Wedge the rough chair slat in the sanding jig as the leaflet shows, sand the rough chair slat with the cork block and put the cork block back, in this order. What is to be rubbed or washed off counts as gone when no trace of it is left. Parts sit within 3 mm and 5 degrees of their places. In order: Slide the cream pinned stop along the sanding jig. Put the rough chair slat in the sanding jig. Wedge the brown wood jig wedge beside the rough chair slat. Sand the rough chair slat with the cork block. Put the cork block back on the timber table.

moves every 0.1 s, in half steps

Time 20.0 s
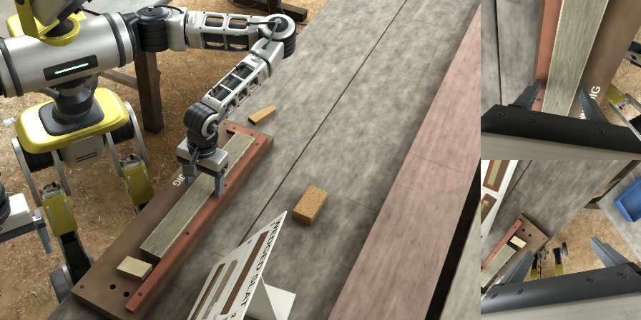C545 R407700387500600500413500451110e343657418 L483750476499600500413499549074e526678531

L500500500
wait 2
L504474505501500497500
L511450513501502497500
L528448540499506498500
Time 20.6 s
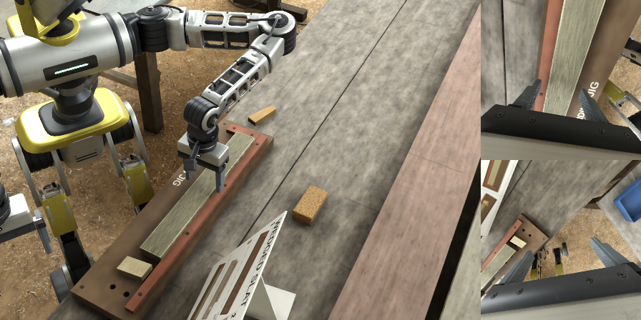C545 R407700387500600500413500451110e343657418 L484745477500600500413500549074e526676534

L545462569500510500500
L555478589502512499500
L557490594502514499500
L555498595500514500500
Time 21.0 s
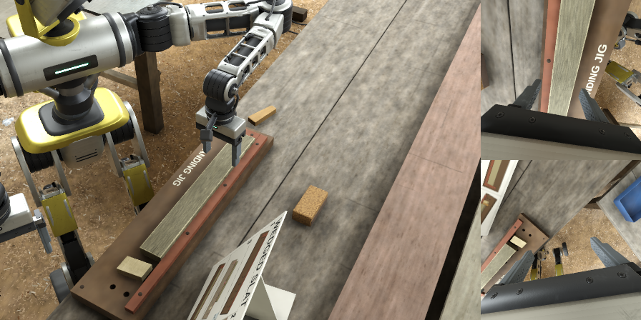C545 R407700387500600500413501451110e343657418 L495739494500600500417500556074e525678560

L553500599500514500500
L549502601502514499500
L544502603502514499500e419534617
L540500605501514497500e406536608
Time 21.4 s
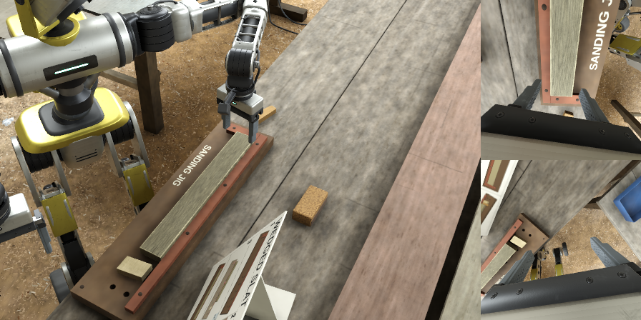C545 R407700387500600500413501451110e343657418 L506739516500600499424500565074e510684588

L535500608501514497500e397528595
L530504608502514499500e393520581
L529510606502514499500e395516562
L526526594502514499500e407508547
